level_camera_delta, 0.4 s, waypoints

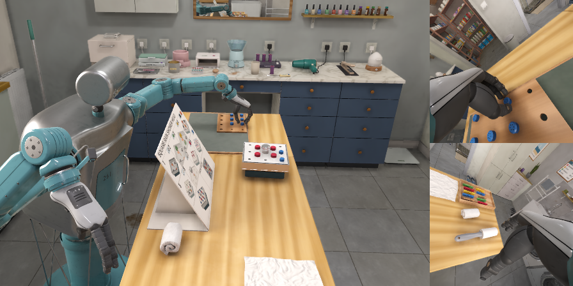R -229 515 573, 0 100 0, 71 0 -71, 96, tips 15 -12 123, 21 106 124, 4 106 125. L 143 719 1720, 0 100 0, -98 0 -18, 22, tips 15 -28 124, 24 -65 126, 6 -65 125. Base. Camera 1588, 0 44 90, 100 -1 0

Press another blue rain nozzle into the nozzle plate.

R500501500501500500500 L500508500500500500484t500492501i500510500m500509500 B500500500
